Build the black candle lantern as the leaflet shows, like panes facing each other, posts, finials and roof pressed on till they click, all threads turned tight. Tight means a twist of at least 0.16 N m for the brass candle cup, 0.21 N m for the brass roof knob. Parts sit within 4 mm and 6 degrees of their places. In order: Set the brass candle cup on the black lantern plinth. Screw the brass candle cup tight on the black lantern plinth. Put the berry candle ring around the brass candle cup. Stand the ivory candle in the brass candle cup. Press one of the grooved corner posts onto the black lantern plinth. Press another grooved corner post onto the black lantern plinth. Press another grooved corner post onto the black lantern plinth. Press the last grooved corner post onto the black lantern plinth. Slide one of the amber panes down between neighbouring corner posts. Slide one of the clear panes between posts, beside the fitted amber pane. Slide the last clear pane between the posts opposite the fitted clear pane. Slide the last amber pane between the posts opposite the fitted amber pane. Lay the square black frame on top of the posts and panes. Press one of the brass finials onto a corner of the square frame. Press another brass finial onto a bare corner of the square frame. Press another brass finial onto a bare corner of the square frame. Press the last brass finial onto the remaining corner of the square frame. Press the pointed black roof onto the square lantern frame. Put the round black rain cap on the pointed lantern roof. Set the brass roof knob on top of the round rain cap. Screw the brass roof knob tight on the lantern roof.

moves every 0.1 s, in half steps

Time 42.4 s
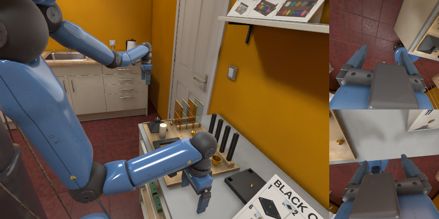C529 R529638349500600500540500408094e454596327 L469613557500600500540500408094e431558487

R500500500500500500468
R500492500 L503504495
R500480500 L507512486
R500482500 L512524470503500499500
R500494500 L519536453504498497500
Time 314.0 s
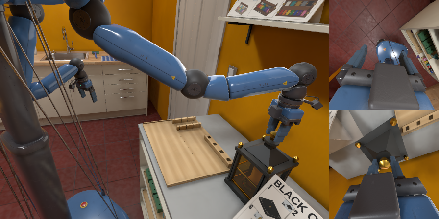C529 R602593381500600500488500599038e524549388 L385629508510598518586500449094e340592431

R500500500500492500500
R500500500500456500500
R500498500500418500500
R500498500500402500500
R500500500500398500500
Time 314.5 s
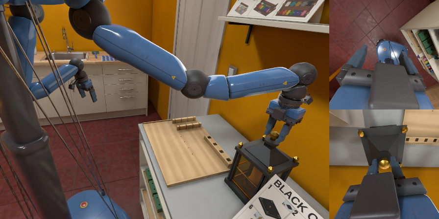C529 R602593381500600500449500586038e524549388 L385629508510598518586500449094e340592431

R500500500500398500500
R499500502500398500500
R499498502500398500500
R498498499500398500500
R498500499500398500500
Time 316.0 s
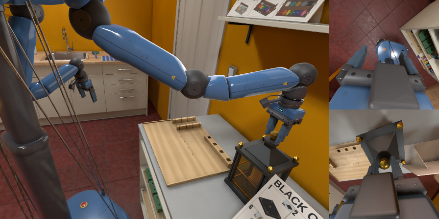C529 R602593381500600501542501409038e524549388 L385629508510598518586500449094e340592431

R500498500498398499500
R499500502500398500500
R499500502500398500500
R500500500500398500500
R500500500500398500500
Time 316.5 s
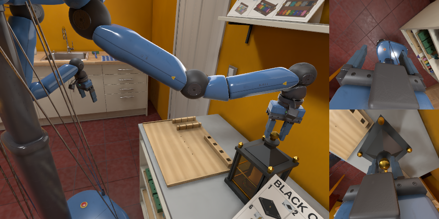C529 R602593381500600500597500474038e524549388 L385629508510598518586500449094e340592431

R500498500498398499500
R500498500498398499500
R498500499500398500500
R498500499500398500500
R500498500500398500500
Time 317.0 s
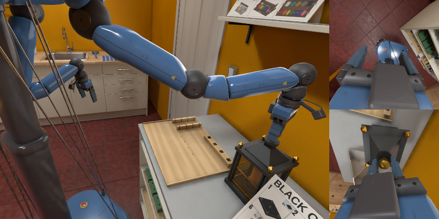C529 R602593381500600500569500573038e524549388 L385629508510598518586500449094e340592431

R500498500500406500500
R500500500500442500500
R500500500500480500500
hold
R500498500500500500462
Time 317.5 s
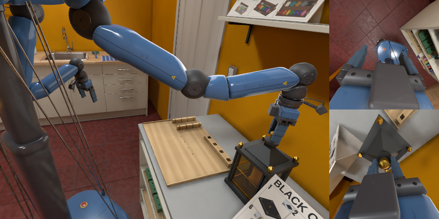C529 R602593381500600500529500596038e524549388 L385629508510598518586500449094e340592431

hold
hold
hold
hold
hold
R500500500500508500500
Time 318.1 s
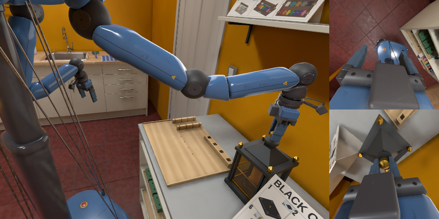C529 R602593381500600500529500596029e524549388 L385629508510598518586500449094e340592431

R500500500500544500500
R499500502500582500500
R499500502500598500500
R499500502500600500500
R499500502500602500500
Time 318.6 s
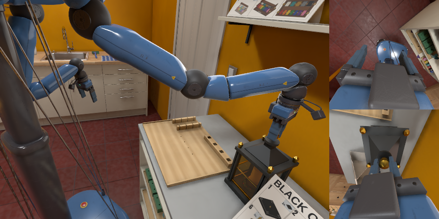C529 R602593381500600500585500553029e524549388 L385629508510598518586500449094e340592431

R500500503500602500500
R502500501500602500500
R502500501500602500500
R502500501500602500500
R502500501500602500500
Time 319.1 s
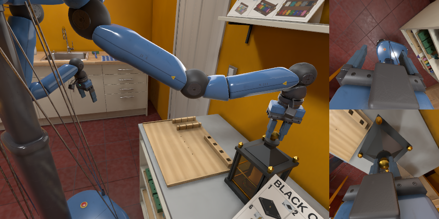C529 R602593381500600500591500459029e524549388 L385629508510598518586500449094e340592431

R502500501500602500500
R502500501500600500500
R502500501500602500500
R502500501500602500500
R502500501500602500500
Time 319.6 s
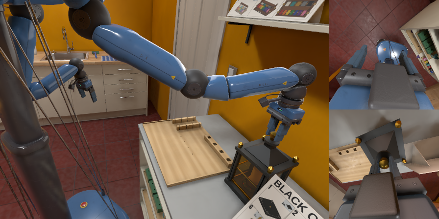C529 R602593381500600500517500402029e524549388 L385629508510598518586500449094e340592431

R502500501500602500500
R503500500500602500500
R503500500500602500500
R503500500500602500500
R503500500500602500500
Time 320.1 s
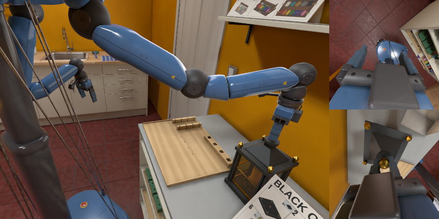C529 R602593381500600500428500430029e524549388 L385629508510598518586500449094e340592431

R503500500501602498500
R503500500501602498500
R503500500500602500500
R501500498500602500500
R500500500501602498500
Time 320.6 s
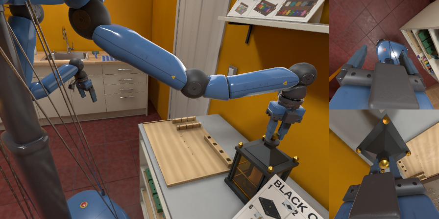C529 R602593381500600500401500511029e524549388 L385629508510598518586500449094e340592431

R500500500500602500500
R500500500500602500500
R500500500500602500500
R500500500500602500500
R500500500500594500500
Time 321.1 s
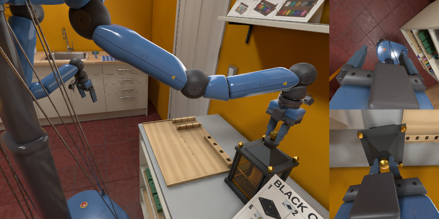C529 R602593381500600500462500592029e524549388 L385629508510598518586500449094e340592431

R500500500500558500500
R500500500500520500500
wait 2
R500500500500500500510
R500500500500500500509
hold
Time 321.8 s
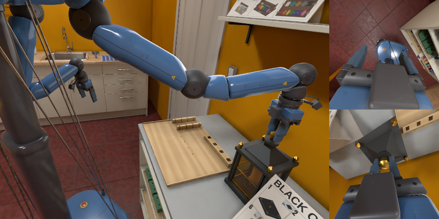C529 R602593381500600500487500599029e524549388 L385629508510598518586500449094e340592431

hold
hold
hold
R500498500500492500500
R500498500500456500500
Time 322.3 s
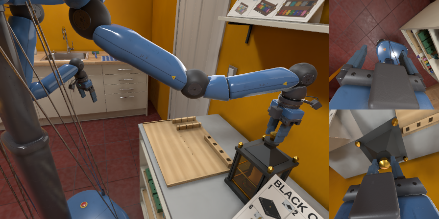C529 R602593381500600500480500598038e524549388 L385629508510598518586500449094e340592431

R500500500500418500500
R500500500500402500500
R500500500500398500500
R498498499500398500500
R498498499500398500500
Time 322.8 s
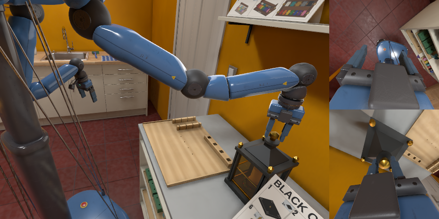C529 R602593381500600500409500542038e524549388 L385629508510598518586500449094e340592431

R500500500500400500500
R500500500500398500500
R500498500500398500500
R500500500500398500500
R499500502500398500500
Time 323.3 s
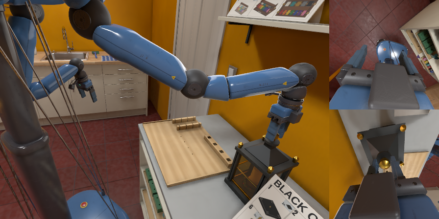C529 R602593381500600500414500448038e524549388 L385629508510598518586500449094e340592431

R497500500500400500500
R500498500500400500500
R500500500500398500500
R500500500500398500500
R498500499500398500500
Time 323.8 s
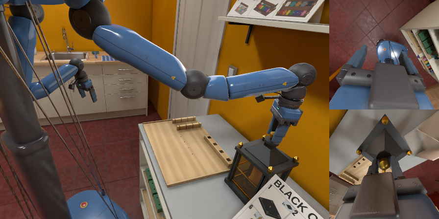C529 R602593381500600500495500400038e523549388 L385629508510598518586500449094e340592431

R498498499500398500500
R500500500500398500500
R500500500500398500500
R500498500498398499500
R500498500498398499500
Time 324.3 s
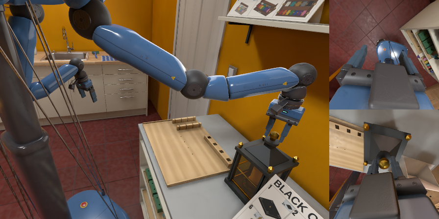C529 R602593381500600500573500432038e523549388 L385629508510598518586500449094e340592431

R499500502500398500500
R500500500500400500500
R500500500500400500500
R500500500500398500500
R500498500498398499500
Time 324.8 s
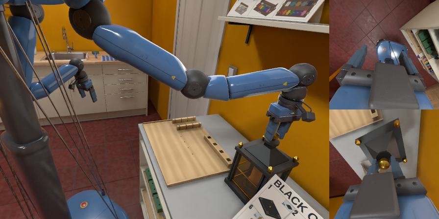C529 R602594381500600501597500522038e524549388 L385629508510598518586500449094e340592431

R500498500498398499500
R500500500500398500500
R498500499500398500500
R498498499500406500500
R500498500500442500500
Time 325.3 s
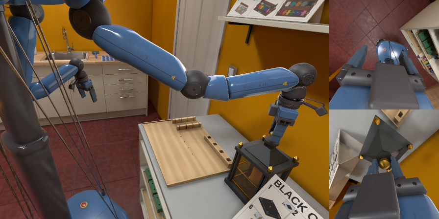C529 R602593381500600500533500594038e524549388 L385629508510598518586500449094e340592431

hold
hold
R500500500500500500462
hold
hold
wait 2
